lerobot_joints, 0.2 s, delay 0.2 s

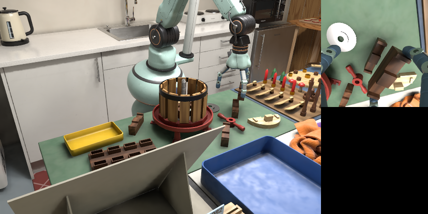R joints -7 14 112 -1 44 -29, 425 57 111, 3 1 -100, 80 60 3, 124, tips 0 -73 147, 57 30 148, -63 34 147. Torso joints 243. Base. Camera 1138 -778 576, -74 48 -47, 54 84 -1
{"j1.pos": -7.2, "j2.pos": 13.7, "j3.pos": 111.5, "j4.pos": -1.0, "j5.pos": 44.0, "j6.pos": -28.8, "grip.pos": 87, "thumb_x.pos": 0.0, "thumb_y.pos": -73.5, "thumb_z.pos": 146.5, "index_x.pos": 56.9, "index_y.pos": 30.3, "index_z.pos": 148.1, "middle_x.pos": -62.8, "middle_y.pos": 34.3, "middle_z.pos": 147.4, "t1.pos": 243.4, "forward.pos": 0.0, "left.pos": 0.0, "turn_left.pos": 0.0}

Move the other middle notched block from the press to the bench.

{"j1.pos": -10.8, "j2.pos": 22.5, "j3.pos": 111.3, "j4.pos": -0.9, "j5.pos": 34.9, "j6.pos": -30.6, "grip.pos": 76, "thumb_x.pos": 0.0, "thumb_y.pos": -74.1, "thumb_z.pos": 146.4, "index_x.pos": 48.0, "index_y.pos": 28.6, "index_z.pos": 149.1, "middle_x.pos": -54.6, "middle_y.pos": 32.0, "middle_z.pos": 149.1, "t1.pos": 243.4, "forward.pos": -0.1, "left.pos": 0.1, "turn_left.pos": 0.0}
